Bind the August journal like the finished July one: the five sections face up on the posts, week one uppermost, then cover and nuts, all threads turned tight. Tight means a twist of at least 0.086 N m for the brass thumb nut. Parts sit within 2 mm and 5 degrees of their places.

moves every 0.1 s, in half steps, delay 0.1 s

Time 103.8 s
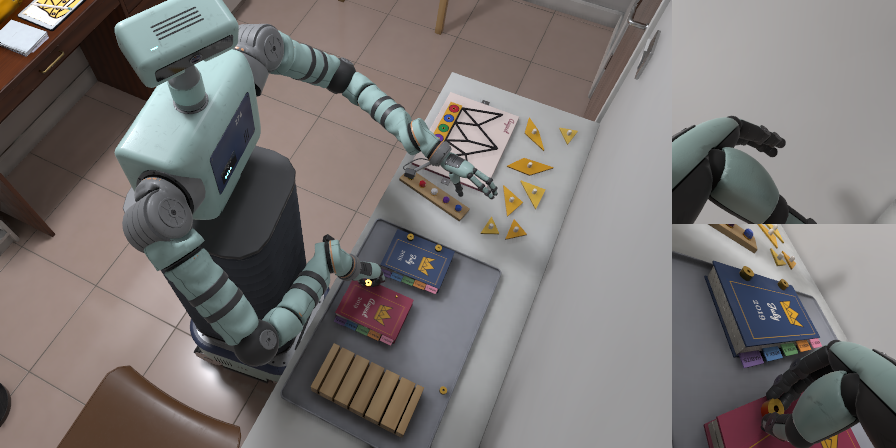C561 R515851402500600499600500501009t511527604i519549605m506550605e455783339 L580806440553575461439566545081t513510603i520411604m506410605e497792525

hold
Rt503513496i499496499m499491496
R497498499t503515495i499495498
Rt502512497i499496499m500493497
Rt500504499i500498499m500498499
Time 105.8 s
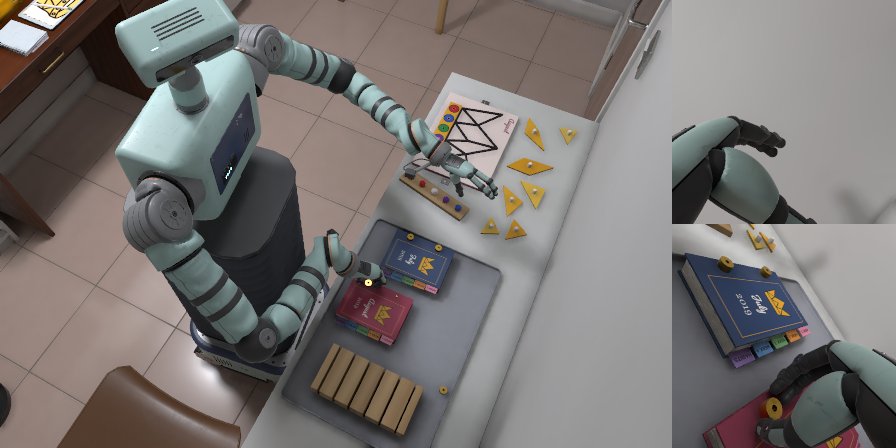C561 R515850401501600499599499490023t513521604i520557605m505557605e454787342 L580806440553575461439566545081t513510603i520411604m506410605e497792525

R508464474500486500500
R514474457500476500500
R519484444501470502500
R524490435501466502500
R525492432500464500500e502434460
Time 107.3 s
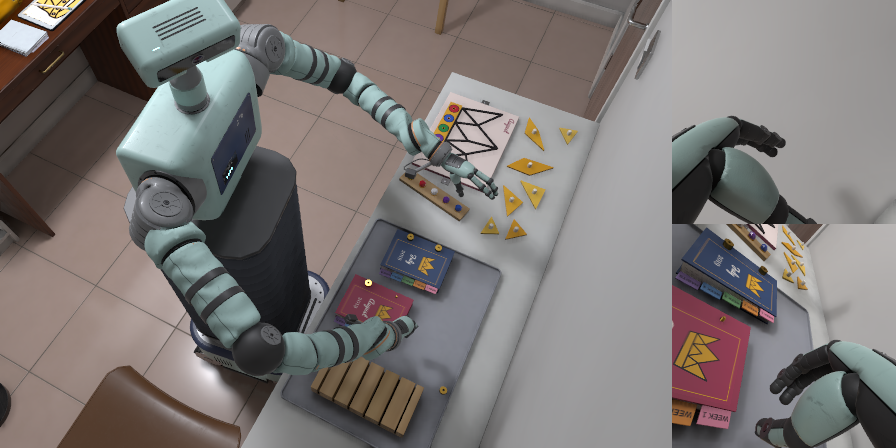C561 R532840361500600499580501559023t513521604i520557605m505557605e460752325 L580806440553575461439566545081t513510603i520411604m506410605e497792525

R519494444500470500500
R524498439500468500500
R524502441500470500500
R518502451500476500500
R511500465499482498500
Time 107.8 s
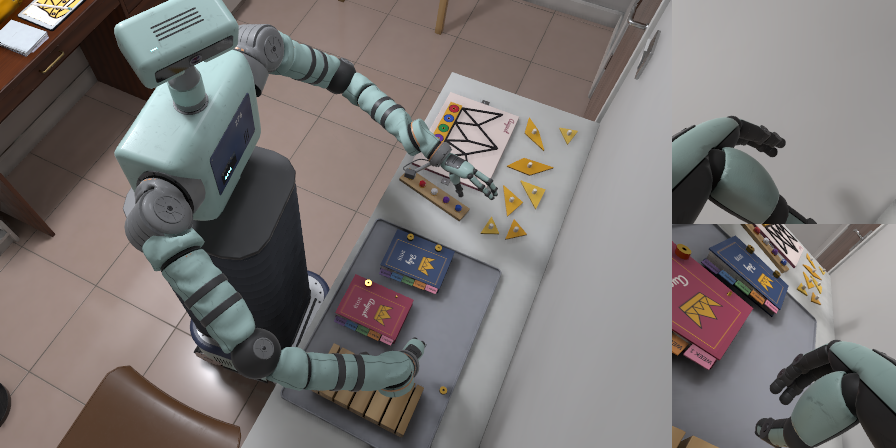C561 R538840346500600500562500578023t513521604i520557605m505557605e459765330 L580806440553575461439566545081t513510603i520411604m506410605e497792525

R504498479497490499500
R499498492
hold
hold
R498496501500500500500
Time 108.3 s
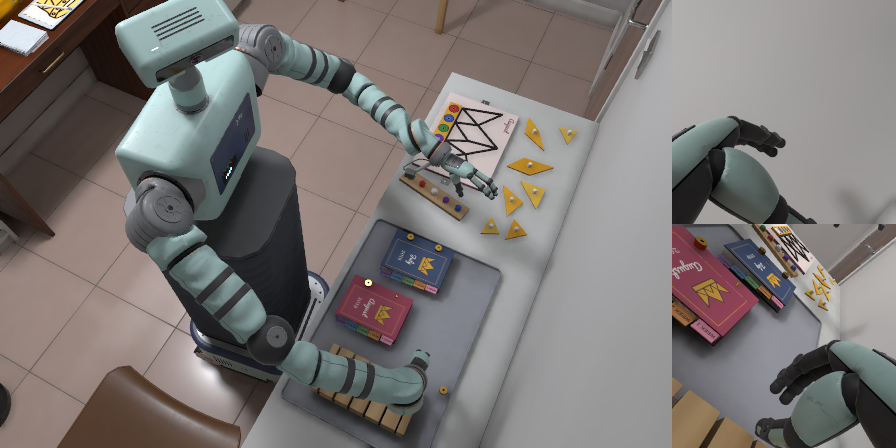C561 R539841341500600500555500583023t513521604i520557605m505557605e464767335 L580806440553575461439566545081t513510603i520411604m506410605e497792525

hold
hold
L498496501
Re499506492 Le510502502
R496494502e495508485 Le511506506
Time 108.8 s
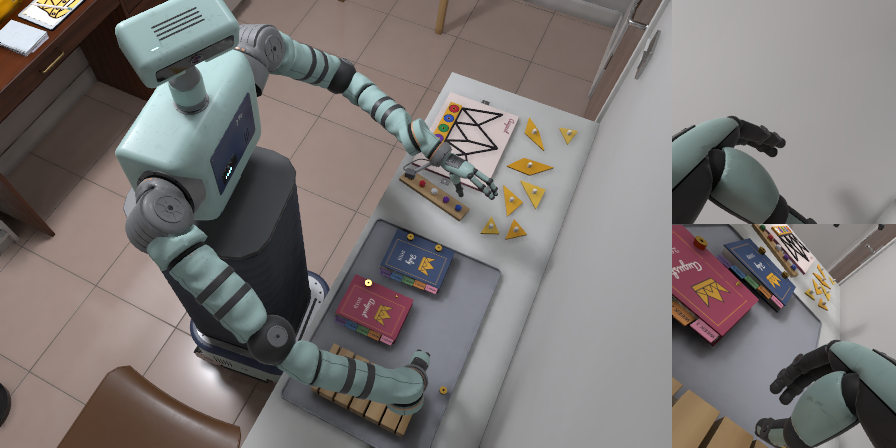C561 R539841341500600500555500583023t513521604i520557605m505557605e464767336 L580806440553575461439566545081t513510603i520411604m506410605e497792525

Re494508481 L498496501e513510505
Re496508480 Le513512505
Re495512478 L498494501e513516505
R498494501e494512476 Le516518506
Re493512475 Le518520507
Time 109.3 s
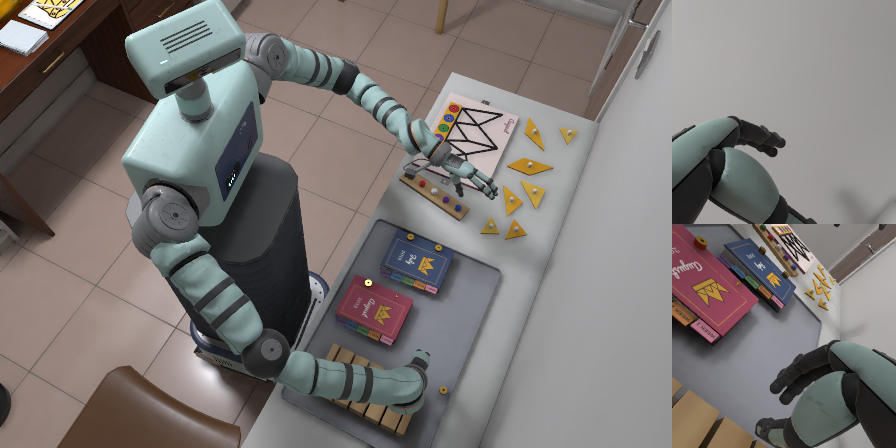C561 R539841341500600500555500583023t513521604i520557605m505557605e462769330 L580806440553575461439566545081t513510603i520411604m506410605e499795527

Re495514474 Le520522506
Re495516474 Le521522508
Re496516476 Le523522507
Re497516477 L498494501e522524506
Re497518479 Le522524506
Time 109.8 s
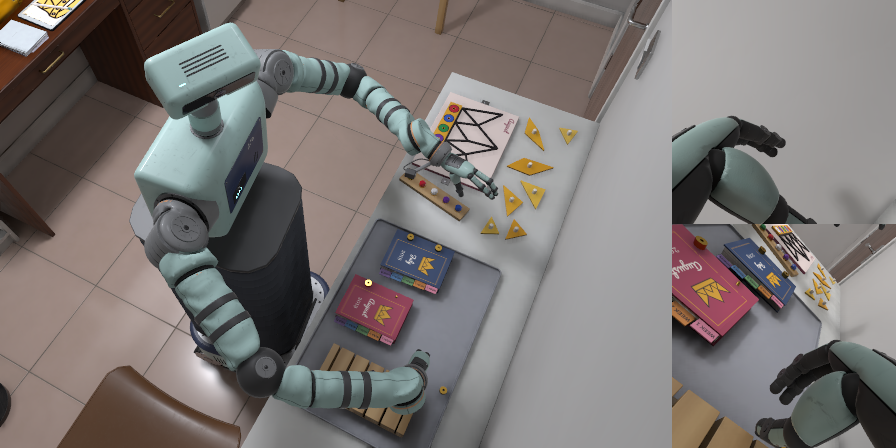C561 R539841341500600500555500583023t513521604i520557605m505557605e460773322 L580806440553575461439566545081t513510603i520411604m506410605e504801529

Re497518479 Le522522506
Re498518481 Le523522503
Re499518483 Le523522503
Re502518484 Le523522503
Re502520484 Le523522503
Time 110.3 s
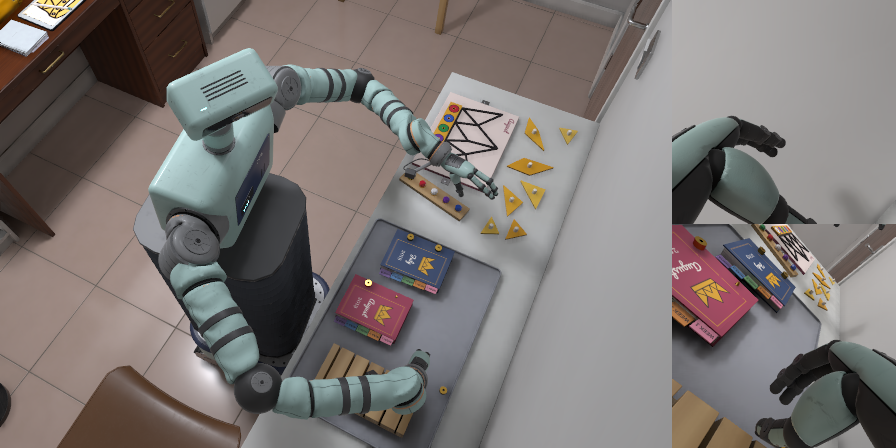C561 R539840340501600500555500583023t513521604i520557605m505557605e458777316 L580806440553575461439566545081t513510603i520411604m506410605e510807531

Re500520485 Le525522502
R496498502e501518488 L496498502e522520501
Re503516492 Le517516499
Re504514494 Le514512498
R498498501 L498498501
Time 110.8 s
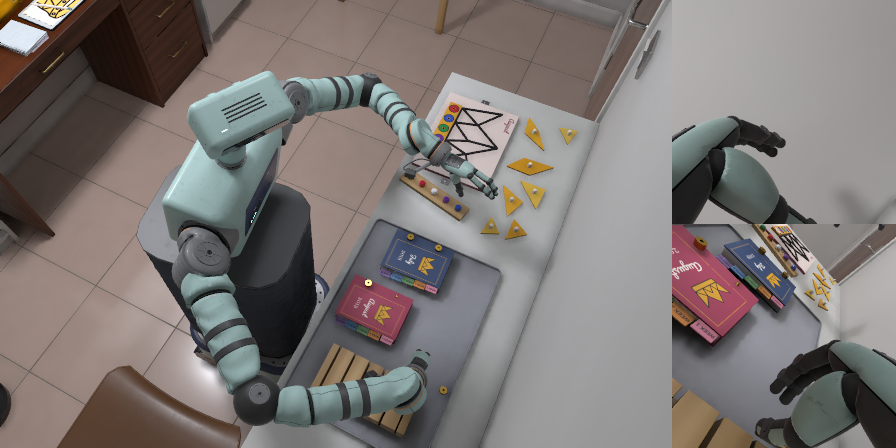C561 R539840340500600500555500583023t513521604i520557605m505557605e457781311 L580806440553575461439566545081t513510603i520411604m506410605e516813532

Re506510499 Le510508498
R498500501 L498500501
hold
R498496501
hold
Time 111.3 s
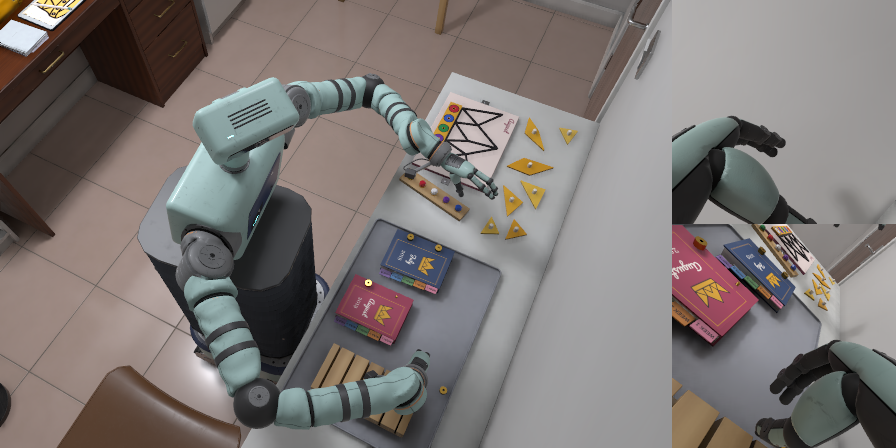C561 R539841340500600500555500583023t513521604i520557605m505557605e457783310 L580806440553575461439566545081t513510603i520411604m506410605e518814532

hold
L498498501
R503500501
R512500497
R523500492500498500500
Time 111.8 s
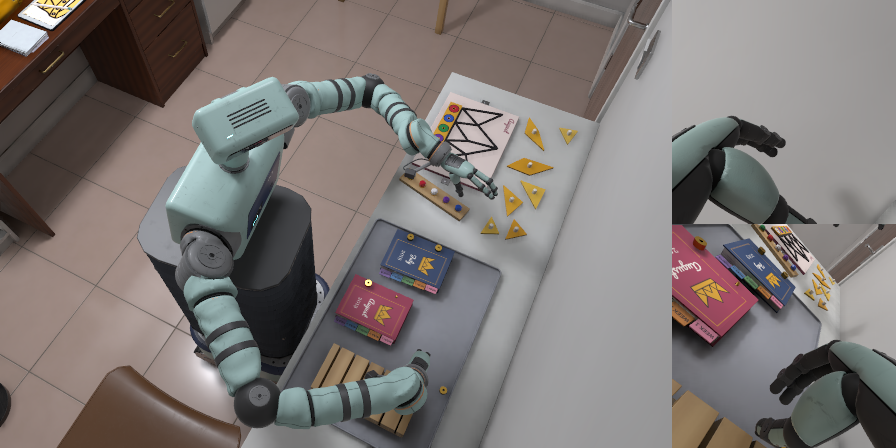C561 R540841341500600500555500583023t513521604i520557605m505557605e458783310 L580806440553575461439566545081t513510603i520411604m506410605e517814532

R540502487500496500500
R554504483
R557506481500498500500
R554508483497496499500
R543518488
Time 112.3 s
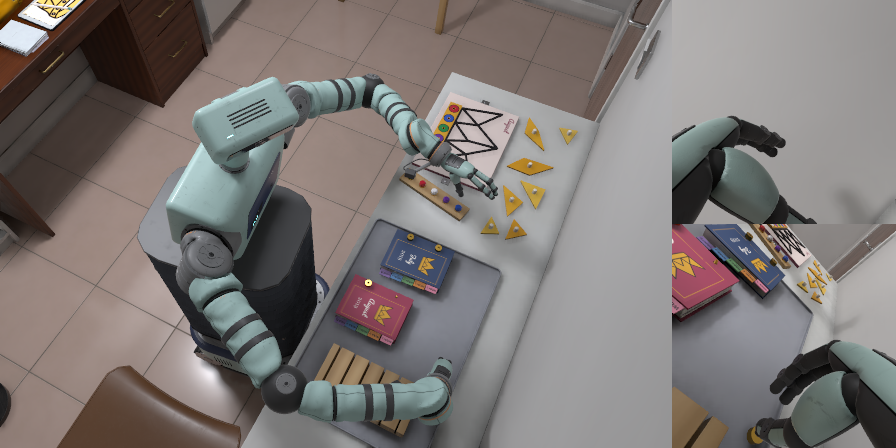C561 R551842337500600501553499585023t513521604i520557605m505557605e469787318 L580806440553575461439566545081t513510603i520411604m506410605e517814532

R527530492
R511546495500500500500
R502552499
R498546501 L497498499
R496534502
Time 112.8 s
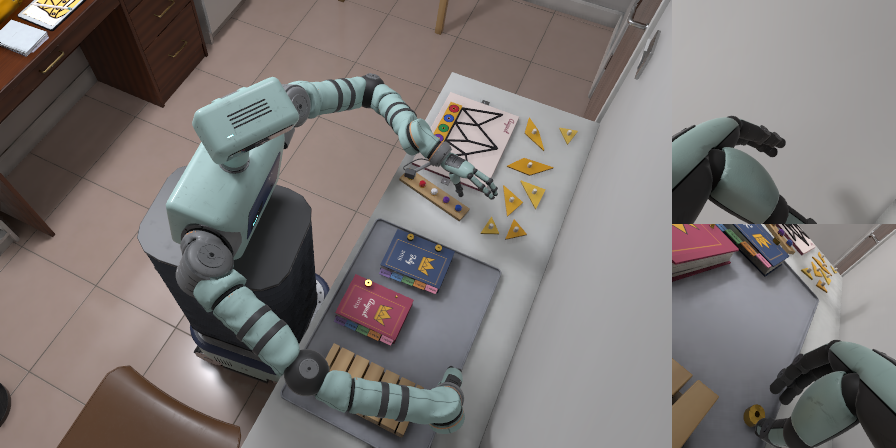C561 R559854335499600501552500585023t513521604i520557605m505557605e479794328 L580806440553575461439566545081t513510603i520411604m506410605e517814532

R496522502
R496512502
R495504502
hold
R496498500
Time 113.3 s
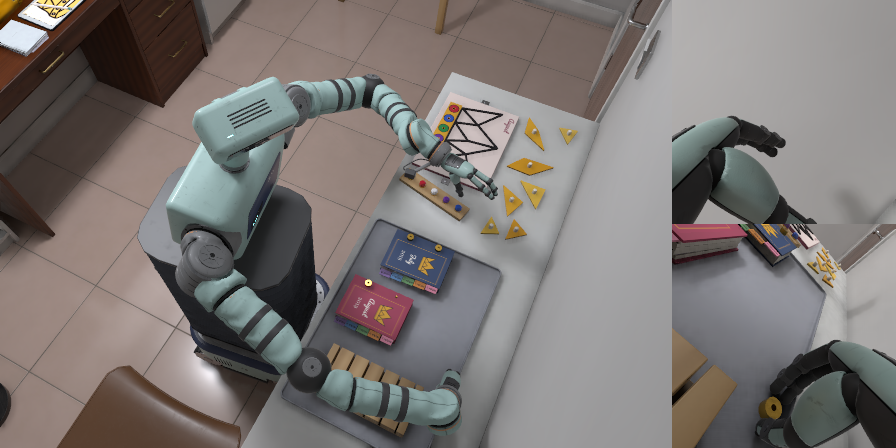C561 R559859335500600500552500585023t513521604i520557605m505557605e480798330 L580806440553575461439566545081t513510603i520411604m506410605e517814532

hold
hold
R496498502t500503500i500498500m500496500
Rt500505500i500497500m500495500
Rm500495500
Rt500504500i500497500m500494499
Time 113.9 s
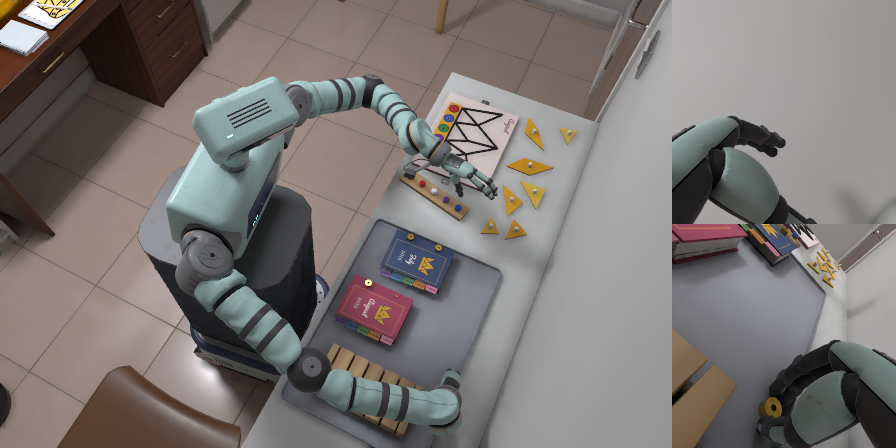C561 R559859335500600500552500585018t513524604i520555605m505555606e480798330 L580806440553575461439566545081t513510603i520411604m506410605e517814532

Rt500504500i500497500m500494499
Rt500504500i500496501m500495500
Rt500499500i500496500m500501500
Rt500504498i500499499m500499499
Rt501511496i499497498m500496497
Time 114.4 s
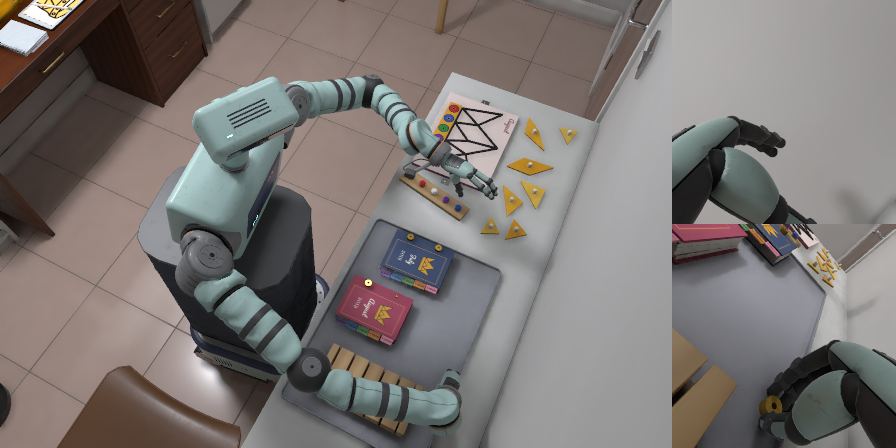C561 R559858334500600500552500585012t513526605i520552606m505551605e480798330 L580806440553575461439566545081t513510603i520411604m506410605e517814532

Rt502517494i499495498m500493497
R495496504i499494498
R489484516500496500500i499493498
R485472531499492498500t501513496
R477458547499488498500m499493497
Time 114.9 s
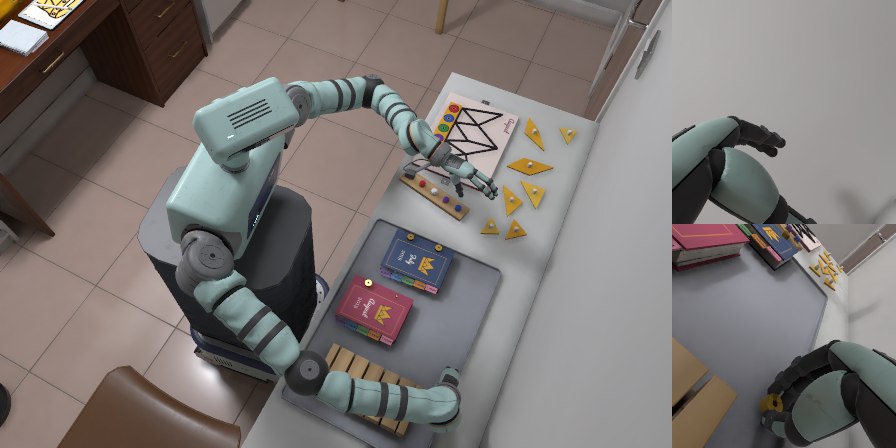C561 R558857337500600500550500586009t513529604i520553605m506550605e479797328 L580806440553575461439566545081t513510603i520411604m506410605e517814532

R470448561500486500500
R466452572500484500500
R463462580500484500500
R461476589503486501500
R459486595503488501500
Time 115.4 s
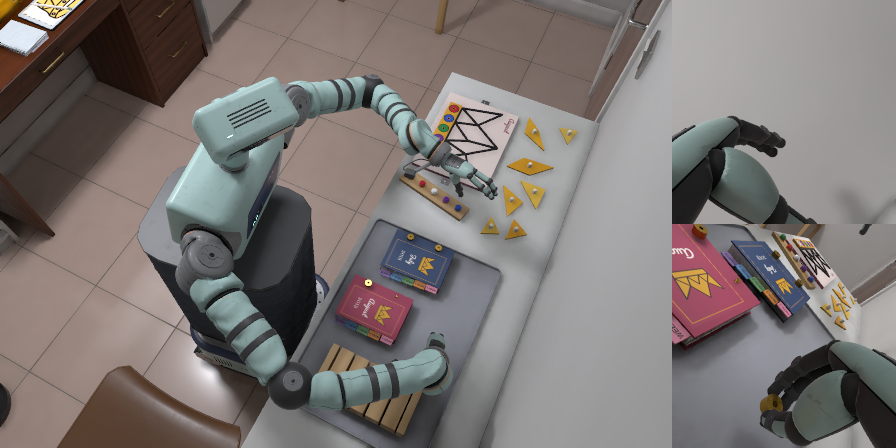C561 R550847352501600498540501592009t513529604i520553605m505550605e472791320 L580806440553575461439566545081t513510603i520411604m506410605e517814532

R457490595503488501500
R458492597503486501500
R458492597500488500500
R459494590500488500500
R465498574503490501500e519498513
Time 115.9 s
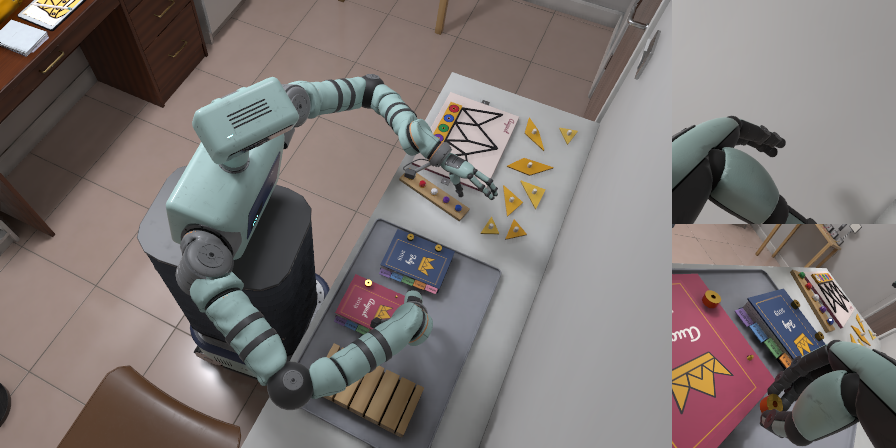C561 R538845381501600499528501596009t513529604i520553605m505550605e472790320 L580806440553575461439566545081t513510603i520411604m506410605e517814532

R473500558503492501500
R482500539
R488500523500498500500
R494498511500498500500
hold
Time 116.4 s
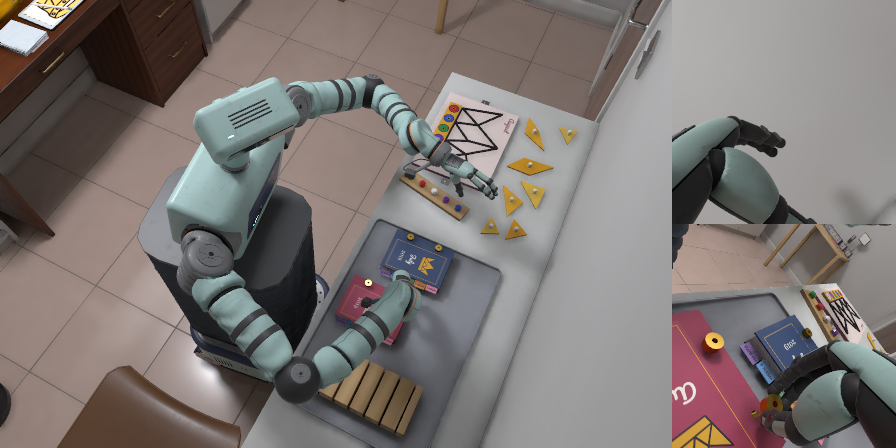C561 R533846392500600499523501597009t513529604i520553605m505550605e475789322 L580806440553575461439566545081t513510603i520411604m506410605e518814532

hold
R497498499
R499500498503500501500
R498504496
R500508496502500504500
R500510496
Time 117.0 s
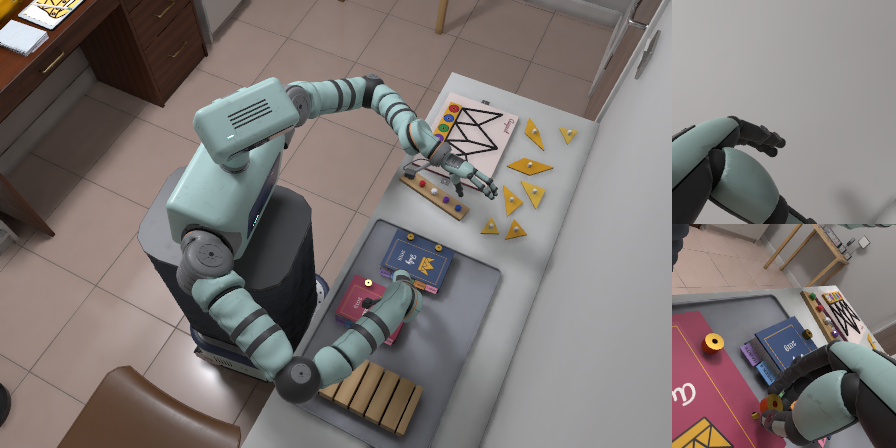C561 R533846392500600501522500598009t513529604i520553605m505550605e475790323 L580806440553575461439566545081t513510603i520411604m506410605e518814532

R499510498501500502500
R499510498
R497508499
R497506499
R498504501
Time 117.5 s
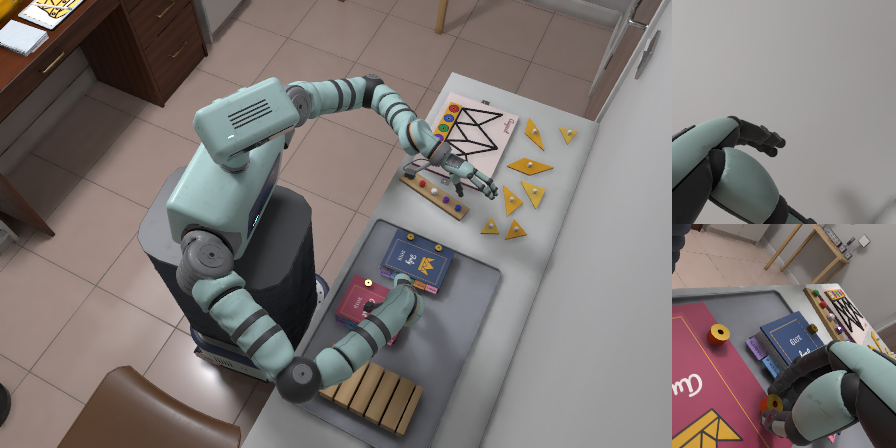C561 R533850392498600501522499598009t513529604i520553605m505550605e475792323 L580806440553575461439566545081t513510603i520411604m506410605e518814532

R498502501500504500500
R496500500500520500500
R496498500500540500500
R497500497498564501500
R495500498498582501500
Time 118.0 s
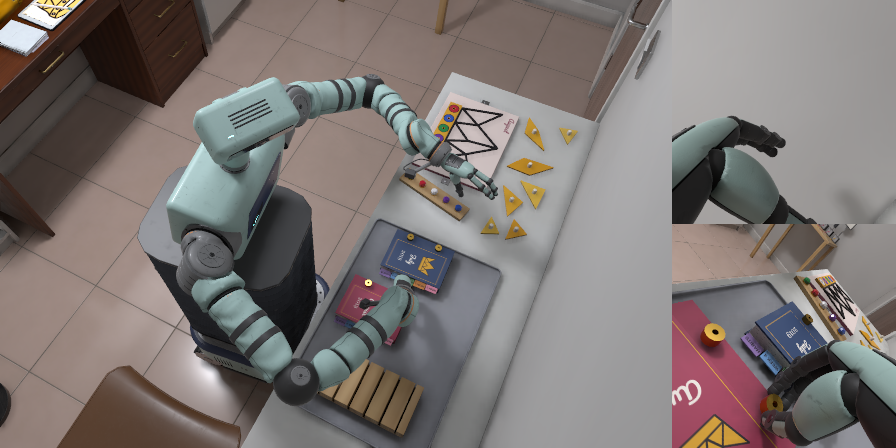C561 R533851392498600501533499595009t512529604i520552605m505550605e474791322 L580806440553575461439566545081t513510603i520411604m506410605e518814532

R493500499500590500500
R494498501502592499500
R494498501502596499500
R495498502499600498500
R496498502499592498500
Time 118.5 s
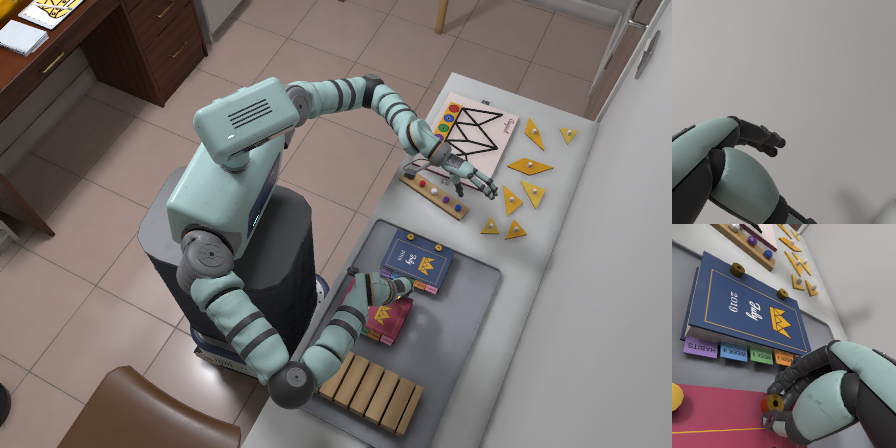C561 R532851392498600503594501535009t512530604i520553605m505550605e473790320 L580806440553575461439566545081t513510603i520411604m506410605e518814532

R496498502499576498500t503512496i498492497
R496496502499550498500
hold
R498498501498504501500
hold
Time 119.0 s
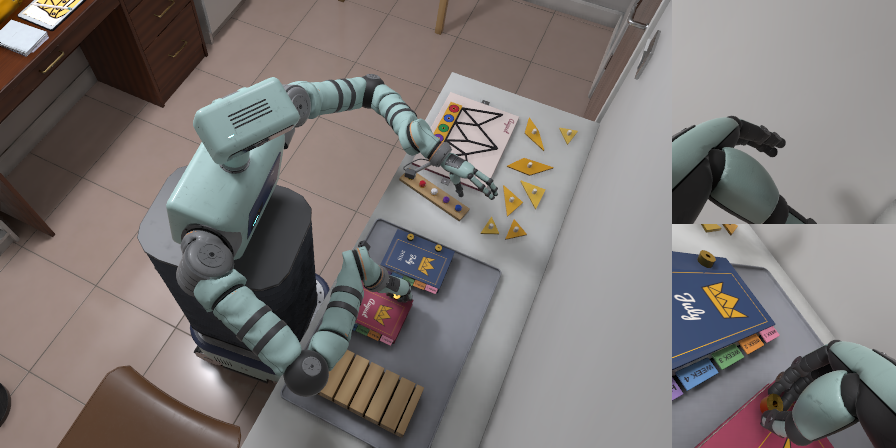C561 R532851392501600503598499478009t512529604i519552605m505550605e479795327 L580806440553575461439566545081t513510603i520411604m506410605e518814532

Rm500494498 Li500501501
Rt501506498i500496499m500497499 Lt500494501i500509501m500506500
Rt500499500i500501500m500501500 Lt500489501i500514501m500512500
Lt500488501m500512500
Rt500499500i500502500m500502500 Lt500488500i500510499m500512500
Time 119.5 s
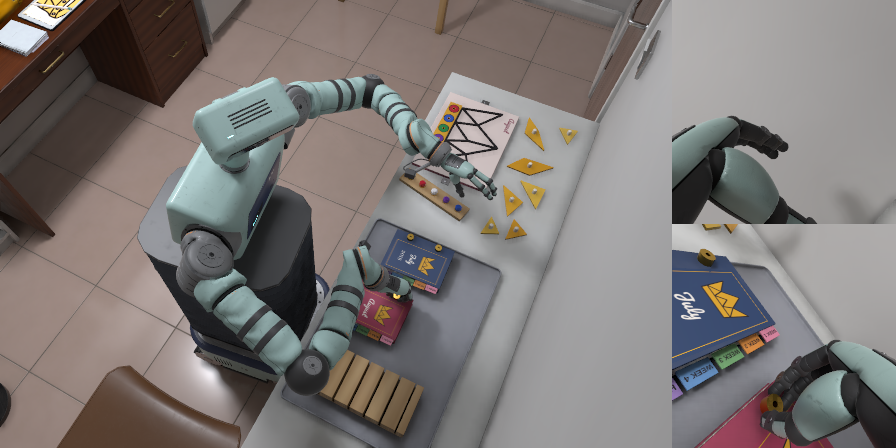C561 R532851392501600502598500478011t512528604i520553605m505550605e479795328 L580806440553575461439566545075t513505604i520420606m505416605e518814532

Rt500498500i500502500m500502500 Lt500489500i500511500m500512500
Rt500497500i500503500m500503500 Lt500488500i500512500m500512500
Rt500496500m500504500 Lt500488500i500512500m500512500
Ri500501500 Lt500489500i500507500m500512500
Rt501497500m500503500 Lt500491500i500505500m500505500
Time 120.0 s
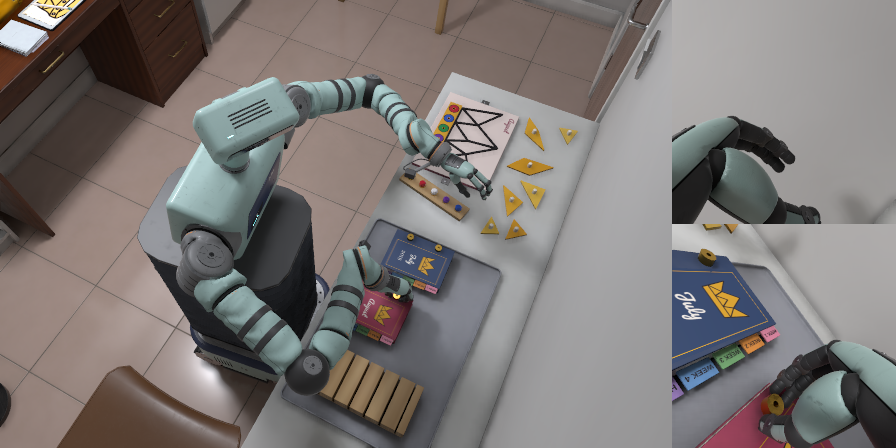C561 R532851392501600502598500478018t512525604i520557605m505554605e479795328 L580806440553575461439566545039t513488605i520437605m505435605e518814532

Lt500497500i500504500m500505500
Lt500497500i500503500
Lt500494498i500504499m500505498
Lt500498500i501500500m500501500
hold
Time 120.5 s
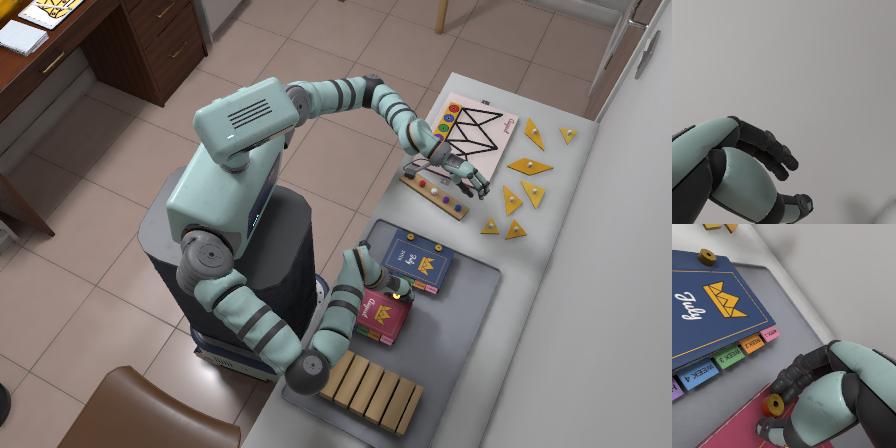C561 R532851392501600502598500478022t513522604i520557605m505557605e479795328 L580806440553575461439566545021t513477604i520444605m505444604e518814532

L492498497501500502500
L486502493502498504500
R497494499 L473510483505498507500i499500500
R497492499 L456518474507496512500
R496482500502500499500 L441526465510494518500
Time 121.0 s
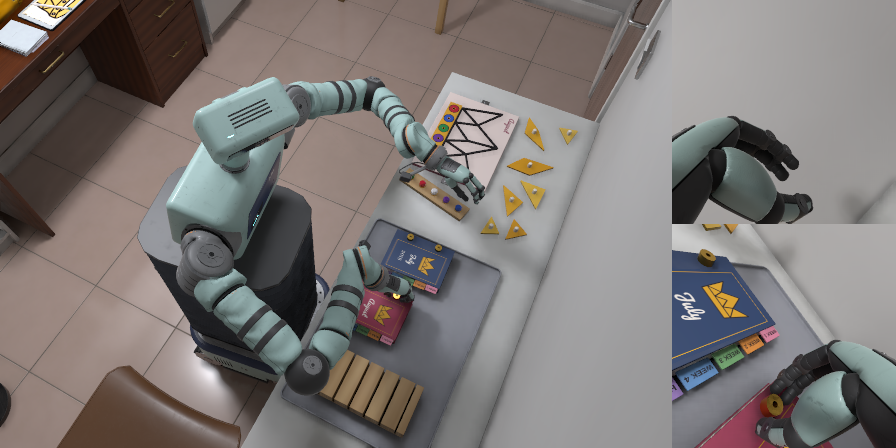C561 R532851392501600502598500478022t513522604i520557605m505557605e479795328 L577808438551578463437563545023t513478605i520443605m505443605e518815530

R493466499504500498500 L429534457513494520500
R484464494510500498500 L423536455514492522500
R473474488518498496500 L423536453515492524500
R461488482526496495500 L423540453515494524500
R454498479533496494500 L423540453514494522500
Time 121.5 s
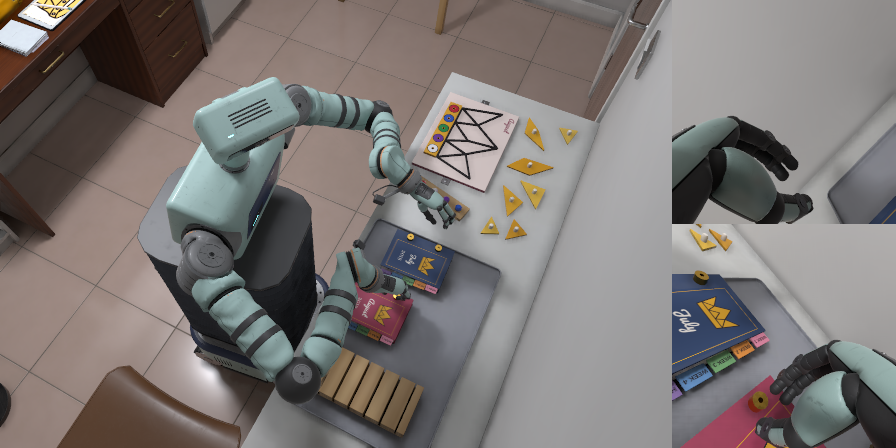C561 R528844391503599513598500479022t513522604i520557605m505557605e475792323 L556819426535591476422542546023t513478605i520443605m505443605e522823515

R449504479535496495500 L423540455513492520500
R449504479534494494500 L426542456513492520500
R450504480536494493500 L426544456513494520500e475536419
R450506480536496493500 L427544458513494519500e465536421
R450506480534496494500 L428544460513494519500e454540424
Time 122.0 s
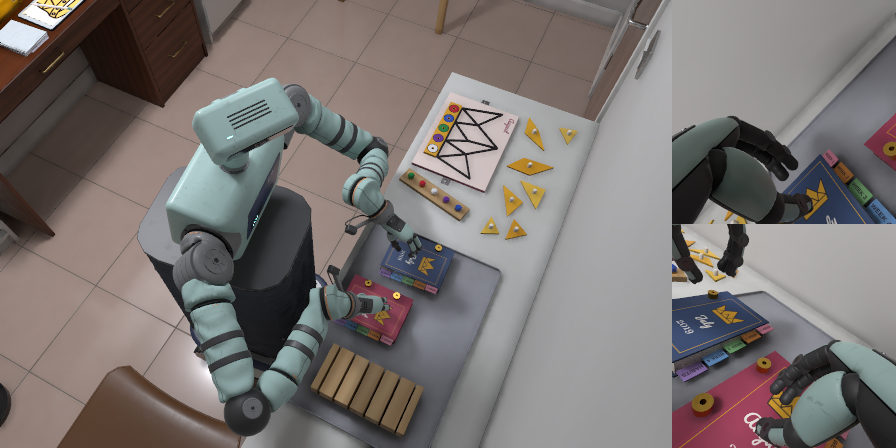C561 R515845385507589545599500484022t513522604i520557605m505557605e451795309 L535832413517598489413521545023t513478605i520443605m505443605e519833492

R451506482535494495500 L428546460511494519500e449538428
R453508483533494494500 L433542462510494518500e467518445
R459510485528496494500 L442536468508496514500e489500461
R470506491521498497500 L457524477507496510500e500492474
R487500499 L473516488503498507500e502494484
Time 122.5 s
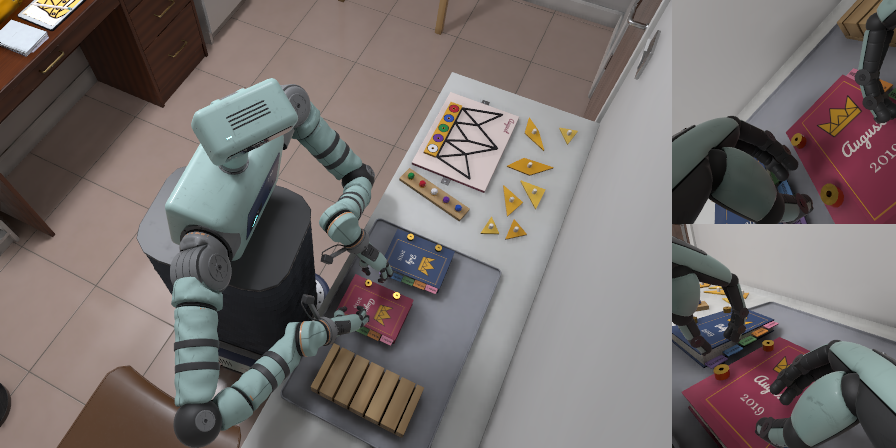C561 R504848381509574567599499488022t513522604i520557605m505557605e428794304 L519843403504600498409504542023t513478605i520443605m505443605e509840475

R497498503 L485506496e504496494
L496500500501500502500e504496498
L499496503e502496499
hold
hold
hold
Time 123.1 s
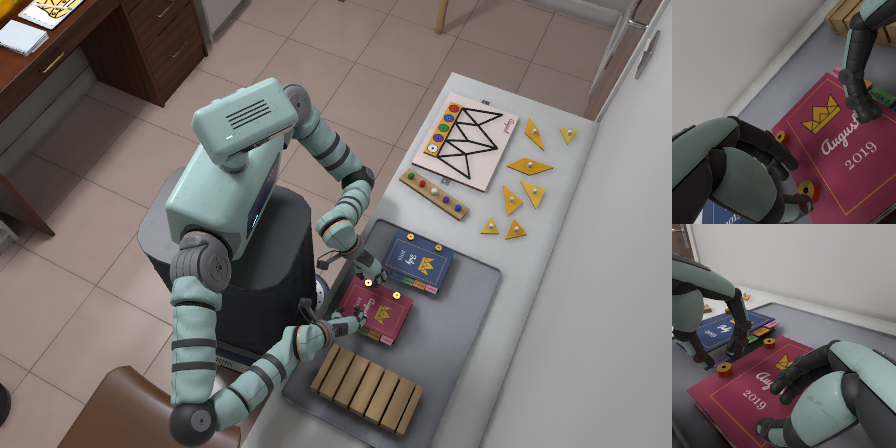C561 R502848381509571570599500488022t513522604i520557605m505557605e426793304 L515846401500600500409500541023t513478605i520443605m505443605e509839473

hold
R500496504
R501496506 L500496504
hold
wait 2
Le524482505
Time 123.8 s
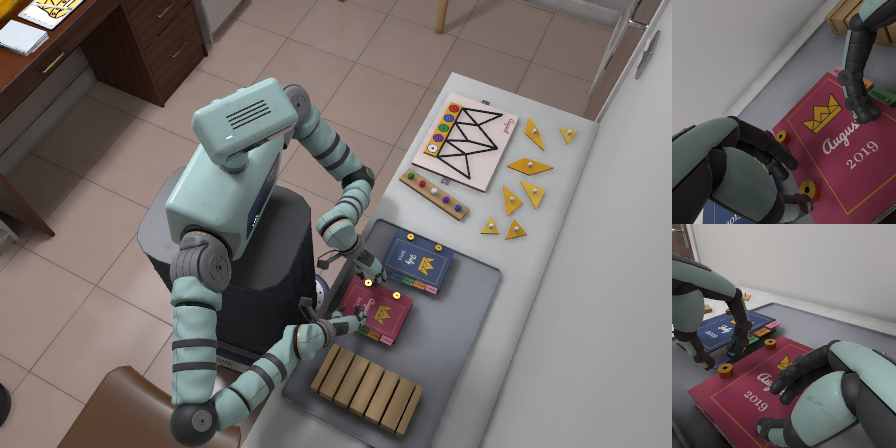C561 R502848381509571570599500488022t513522604i520557605m505557605e426794304 L515846401500600500409500541023t513478605i520443605m505443605e509839473

L496498502e561450510
Le583420510
Le584404507
Le574394500
Le563390494
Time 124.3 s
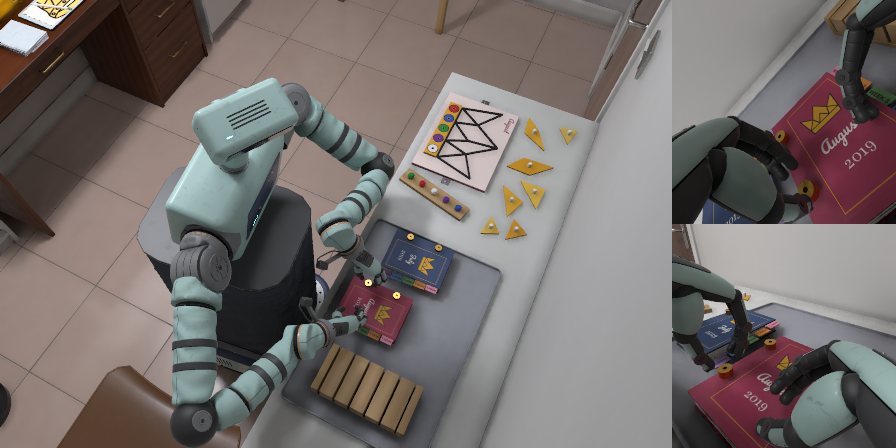C561 R503848381509571570599500488022t513522604i520557605m505557605e426794304 L515846401501600500409500541023t513478605i520443605m505443605e524824475

Le550388489
Le537388486
Le523414488
hold
L499496503
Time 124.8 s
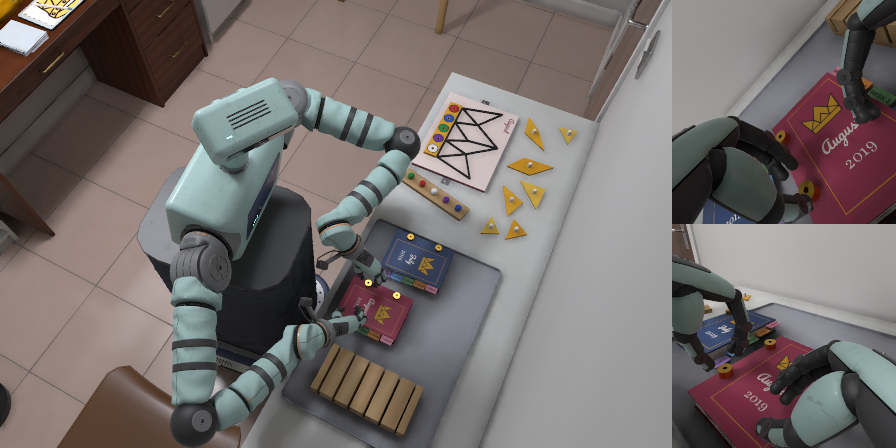C561 R502848381509571570599500488022t513522604i520557605m505557605e426794304 L515846401501600500409500541023t513478605i520443605m505443605e536796472

hold
hold
L497506503
L497514503
R498498501 L496516502
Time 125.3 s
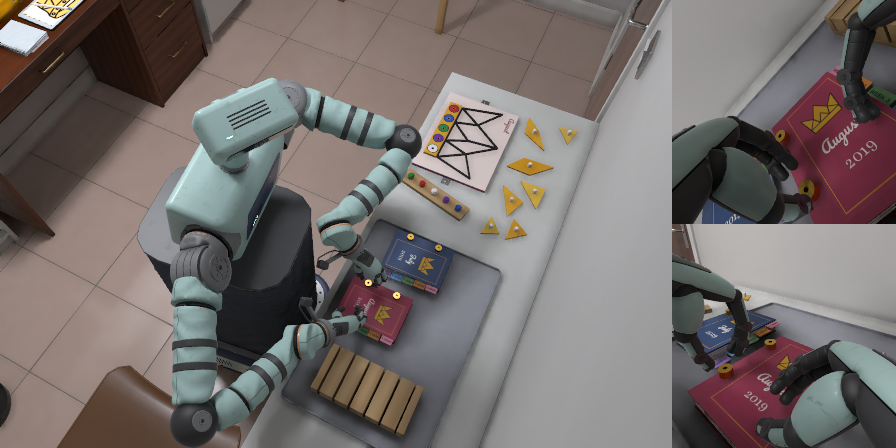C561 R502848381509571570599500488022t513522604i520557605m505557605e426794304 L515846401500600500409500541023t513478605i520443605m505443605e536796472

R496502502 L498514501
R496504502 L499510503
R497506503 L499504503
R497506503 L499500503
R496506502500498500500
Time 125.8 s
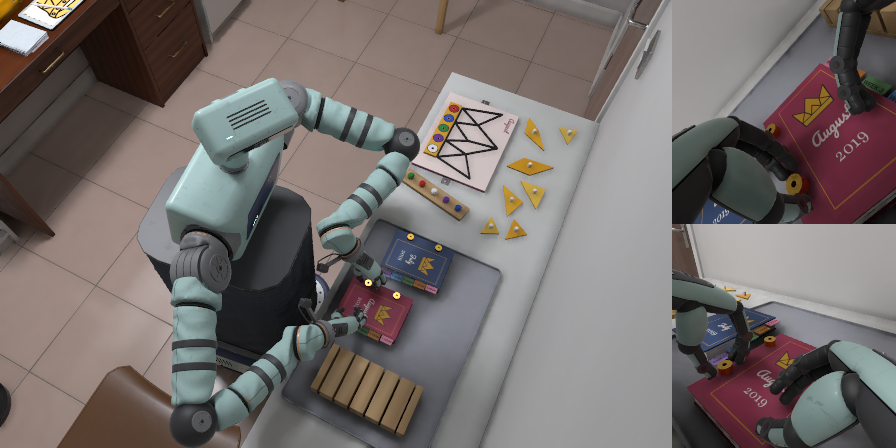C561 R502849381509571570599500488022t513522604i520557605m505557605e426795304 L515850401500600500409500541023t513478605i520443605m505443605e535799472

R496506502
R496506502
R496504502
R497504503
Rm500500501
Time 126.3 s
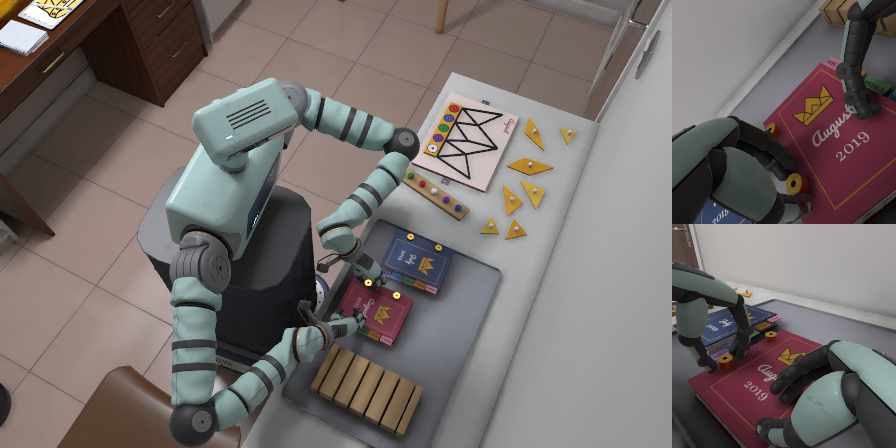C561 R502851381508571570599500489022t513522604i520557605m506557604e425796304 L515850401500600500409500541023t513478605i520443605m505443605e535799472

hold
hold
Rm499501502 Lt500494500i500505500m500505500
hold
Lt500494500i500505500m500505500
Rm498501502 Li500505500m500506500
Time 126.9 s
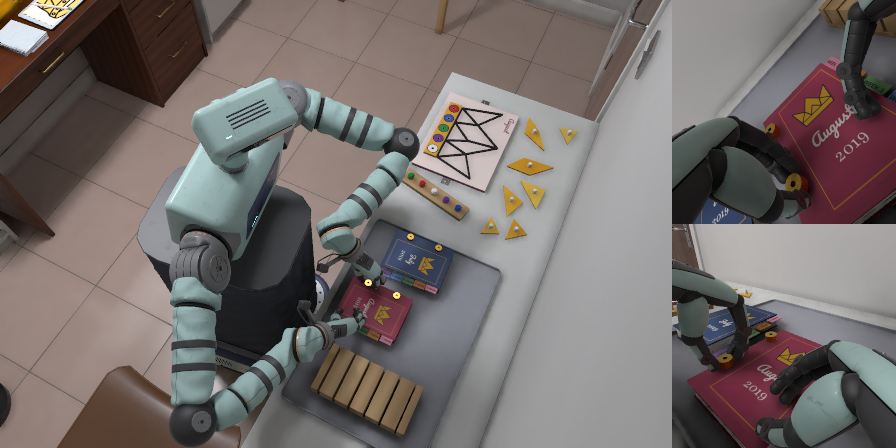C561 R502851381508571570599499489022t513522604i520557605m506557605e425796304 L515850401500600500409500541016t513475605i520446605m505446605e535799472

Lt500500499i500505500
Rm498502502 Lt500495499i500501500m500502499
Lt501487496i499503498m500504497
Lt502480493i499506497m499507496
L499498503498510501500t502479493i499508497m499509496
L501498502498528501500t501484494i499507497m499508496
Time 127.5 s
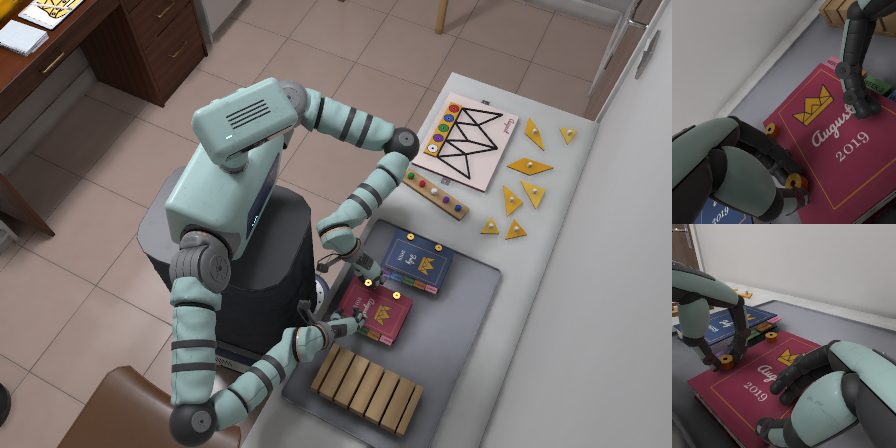C561 R502851381508571570599499489022t513522604i520557605m505557605e425796304 L515850401500600500409500541011t513472604i520449605m506449605e535799472

L501498502500556500500t500486495i499506498m500507497
L501498502500584500500
Rm499503501 L499498503500600500500t500484494i499506498m500507497e512480578
L498498501498606501500t500482493i499507497m500508496
L498498501499604503500t500482493i499508497m499509496
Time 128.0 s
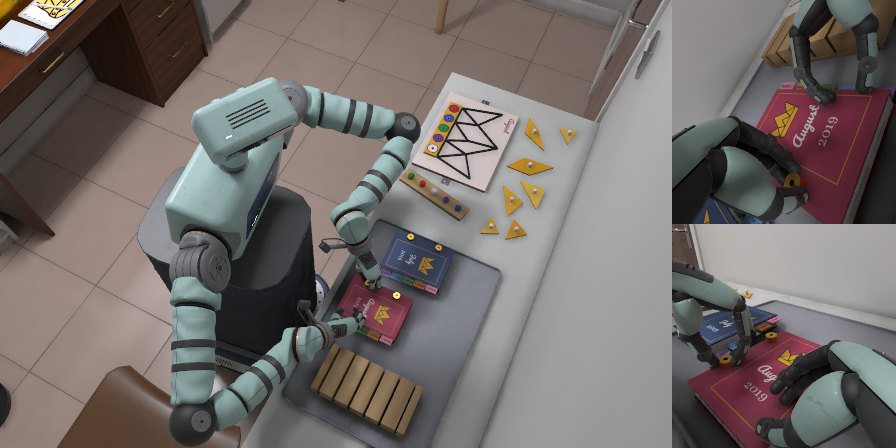C561 R502851381508571570599499489022t513522604i520557605m505556605e425796304 L515851402500600501447499585010t514472604i520450605m505449605e538798487

L498498501499604503500
Rm499503502 L500498500498600501500
L502496499498598501500e503482481
L501496497498600501500
Rm500503502 L499496498498604501500
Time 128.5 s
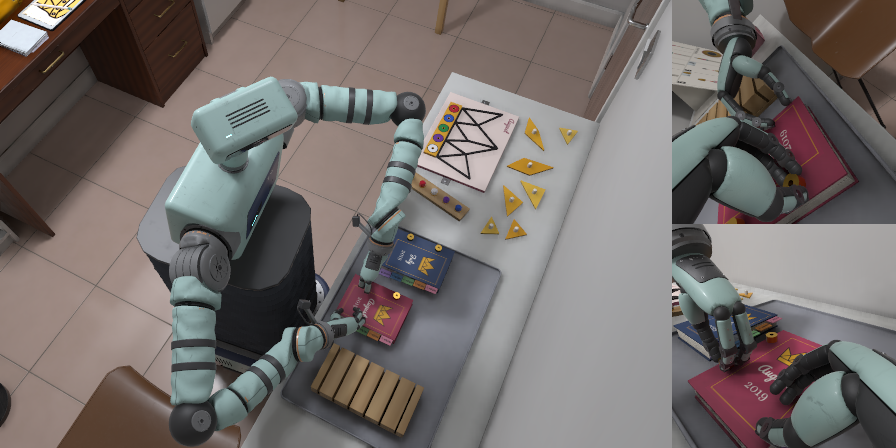C561 R501851381508571570599499489022t513522604i520557605m505557605e425796304 L515851402500600501540499592009t514471604i520451604m504449605e539788491

L497496499500606500500
L497498497501606502500
Rm499504503 L497496497501606502500
L496496500500606500500
Rm499505503 L496496500500606500500
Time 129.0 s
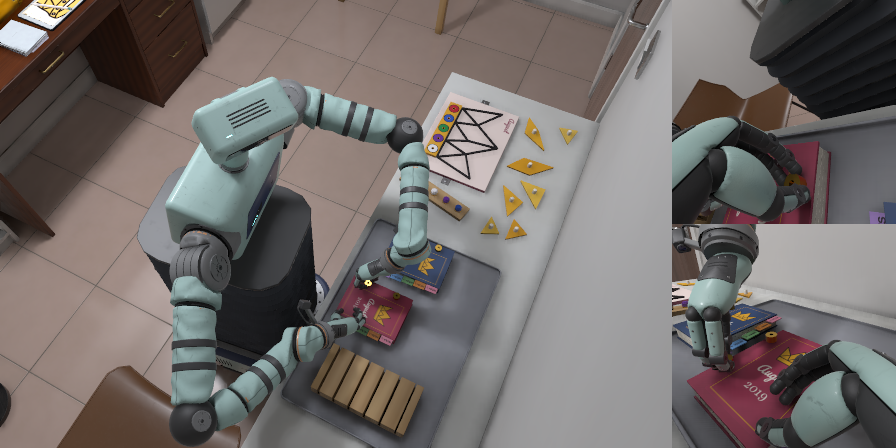C561 R502851381508571570599499489022t513522604i520557605m506556605e425796304 L515851402500600500598500518008t515472604i520451604m504450605e537794474

L496496500502608499500t497482493i498506498
L494498501501608497500
L494498501499606498500
Rm499506502 L494498501500606500500
L496496500501606497500e475476452
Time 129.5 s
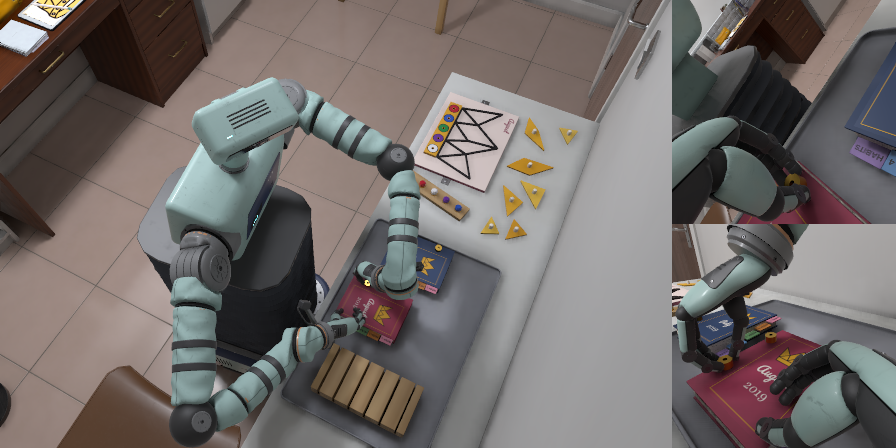C561 R502851381508571570599499489022t513522604i520557605m505556605e425796304 L515851402500600500568500427009t515472604i520451604m504450605e529791453

Rm499507503 L496496502501606497500e481466462
L495498502501606497500e486464473
L496498502499608498500t496482493m501508496e492470486
L497498503500608500500
L500498504502600499500e510502513
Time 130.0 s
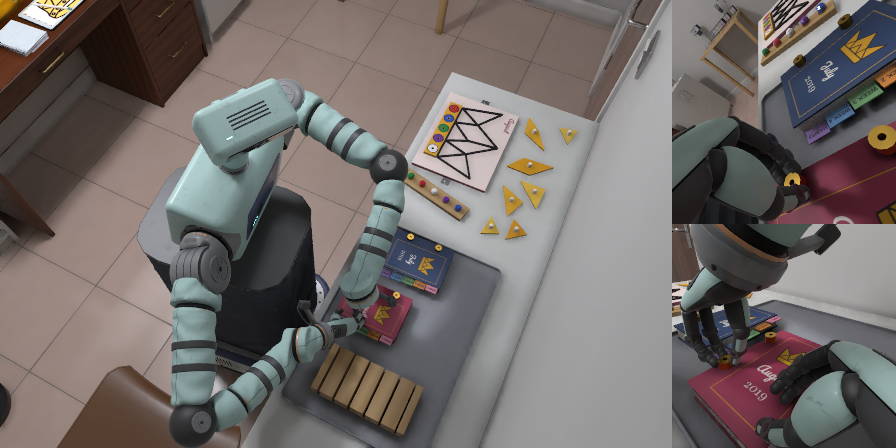C561 R501851381508571570599499489022t513522604i520557605m506557605e425796304 L515851401500600499476499403009t514471604i520450605m504450605e525783444

L502498504499582498500
L501498502499558498500
L499496503499530498500
hold
L501498502
